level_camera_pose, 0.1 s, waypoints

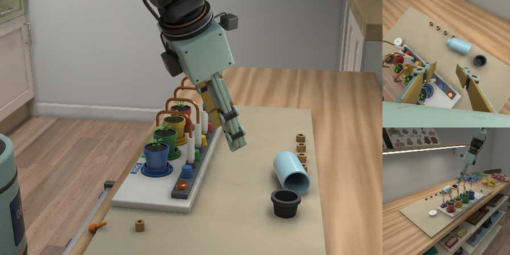R 65 406 1016, 30 90 33, 37 21 -91, 71. Base. Camera 1412, 0 37 93, 100 1 0
R516602504530590533537521409071 B500500500

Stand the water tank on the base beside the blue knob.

R521603502532585542551522417071
